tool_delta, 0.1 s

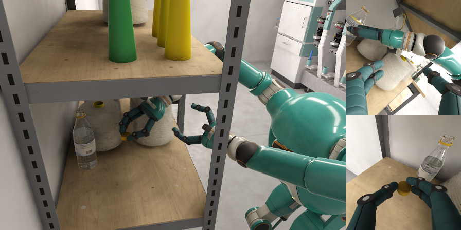R -130 472 725, -68 53 -51, -66 -16 73, 21, tips 0 -20 146, 12 14 145, -12 22 147. L 59 441 769, -71 -6 70, 55 -67 50, 83, tips 0 51 145, 12 -50 147, -12 -50 147. Camera 615, 1 48 87, 100 -3 0

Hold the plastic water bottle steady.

R523524508499501498485t500507498i500500500m500489497 L508466528516512513501t500500500i500500500m500500500
